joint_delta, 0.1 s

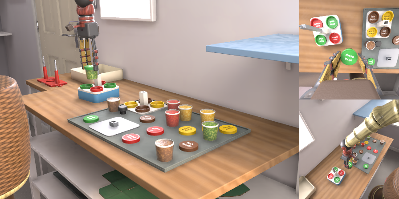R joints -13 13 30 98 -1 38 12, 552 115 989, 1 0 -100, 3 -100 1, 57. Torso joints 283. Base. Camera -173 -1149 1259, 61 74 -29, 76 -64 -4

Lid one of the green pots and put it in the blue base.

R446530486461509525551491 B500500500
